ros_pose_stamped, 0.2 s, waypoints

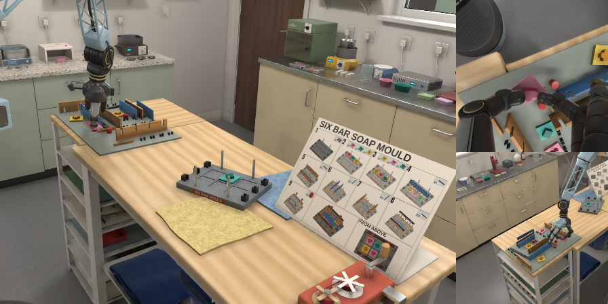R 631 104 73, 0 19 -98, 69 71 14, 20, tips 0 -24 158, 30 113 166, 0 19 160, -30 110 168. Camera -442 -1201 681, 77 49 -40, 55 -83 5
pose: {position: {x: 0.6312, y: 0.1036, z: 0.0730}, orientation: {x: -0.367, y: -0.925, z: -0.089, w: 0.038}}
gripper: {position: 0.0200}
thumb: {thumb_x: 0.0000, thumb_y: -0.0239, thumb_z: 0.1580}
index: {index_x: 0.0303, index_y: 0.1131, index_z: 0.1665}
middle: {middle_x: 0.0000, middle_y: 0.0194, middle_z: 0.1599}
ring: {ring_x: -0.0303, ring_y: 0.1099, ring_z: 0.1679}

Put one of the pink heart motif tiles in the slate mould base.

pose: {position: {x: 0.6313, y: 0.1037, z: 0.0889}, orientation: {x: -0.367, y: -0.925, z: -0.088, w: 0.040}}
gripper: {position: 0.0053}
thumb: {thumb_x: 0.0000, thumb_y: -0.0169, thumb_z: 0.1550}
index: {index_x: 0.0303, index_y: 0.1091, index_z: 0.1685}
middle: {middle_x: 0.0000, middle_y: 0.0104, middle_z: 0.1558}
ring: {ring_x: -0.0303, ring_y: 0.1040, ring_z: 0.1719}
